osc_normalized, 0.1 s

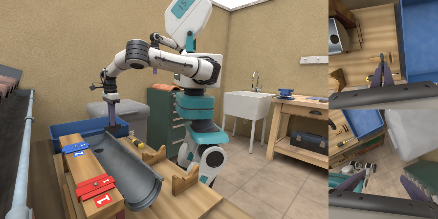R 261 -355 422, 0 0 -100, 0 -100 0, 128. L 505 87 159, 1 0 -100, 54 -84 1, 7. Base. Camera 302 930 438, -9 -97 -24, -100 9 1

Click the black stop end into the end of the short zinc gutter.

[0.000, 0.000, 0.000, 0.000, 0.000, 0.000, -1.00, -0.084, 0.159, 0.080, 0.000, 0.000, 0.000, 0.99, 0.000, 0.000, 0.000]
